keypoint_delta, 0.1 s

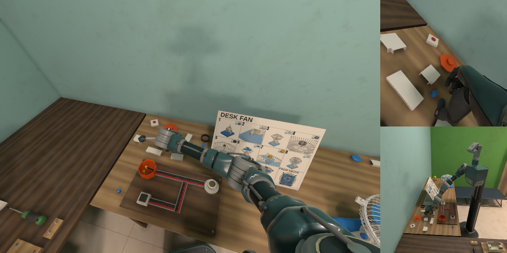R -119 689 470, -1 100 0, 0 0 100, 17, tips 17 24 106, 17 69 107, 6 43 74, -10 40 66, -21 39 60. Base. Camera 723, 0 75 66, 100 0 0

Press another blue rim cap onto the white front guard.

R492526500501501496501501505t500501500i499500500m500500499r500500500l500500500 B500500500
